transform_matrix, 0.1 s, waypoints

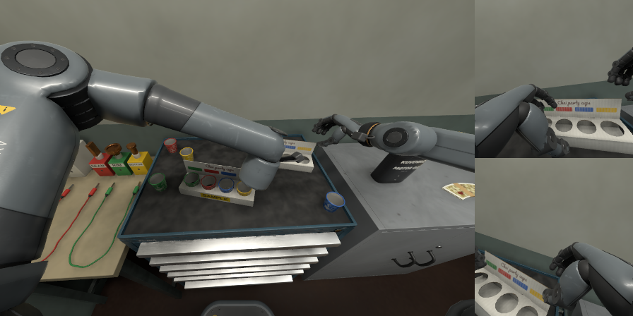R 586 -286 138, 38 40 -84, 92 -4 40, 36, tips 17 21 123, 26 74 124, 6 73 124, -15 73 121. L 546 -120 95, 42 -46 -78, -90 -28 -33, 43, tips 17 -5 124, 27 -86 125, 6 -43 74, -13 -40 67. Camera 132 0 464, 73 0 -69, 0 -100 0
right matrix: -0.125 0.917 0.378 0.586 0.918 -0.038 0.395 -0.286 0.377 0.397 -0.837 0.138; gripper: 0.036; thumb: 0.017 0.021 0.123; index: 0.026 0.074 0.124; middle: 0.006 0.073 0.124; ring: -0.015 0.073 0.121
left matrix: 0.064 -0.905 0.421 0.546 -0.843 -0.275 -0.463 -0.120 0.535 -0.325 -0.780 0.095; gripper: 0.043; thumb: 0.017 -0.005 0.124; index: 0.027 -0.086 0.125; middle: 0.006 -0.043 0.074; ring: -0.013 -0.040 0.067

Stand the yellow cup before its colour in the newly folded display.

right matrix: -0.135 0.920 0.368 0.584 0.916 -0.026 0.401 -0.289 0.379 0.391 -0.839 0.138; gripper: 0.037; thumb: 0.017 0.019 0.123; index: 0.026 0.075 0.124; middle: 0.006 0.075 0.124; ring: -0.015 0.075 0.121
left matrix: 0.067 -0.906 0.418 0.548 -0.845 -0.274 -0.459 -0.114 0.530 -0.323 -0.784 0.095; index: 0.027 -0.088 0.125; middle: 0.006 -0.044 0.073
